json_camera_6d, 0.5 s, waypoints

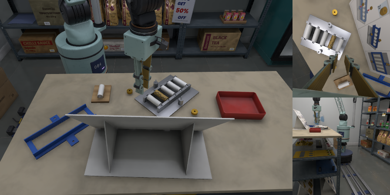R -15 -48 803, -3 71 70, -50 60 -63, 31. Base. Camera 1495, 1 -70 -71
{"arm": {"position": [-0.015, -0.048, 0.803], "rotation": [0.864, 0.371, -0.340, -0.503, 0.597, -0.625], "gripper": 0.031}, "base": [0.000, 0.000, 0.000]}

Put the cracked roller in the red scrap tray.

{"arm": {"position": [0.067, -0.047, 0.830], "rotation": [0.703, 0.510, -0.496, -0.711, 0.492, -0.502], "gripper": 0.031}, "base": [0.000, 0.000, 0.000]}
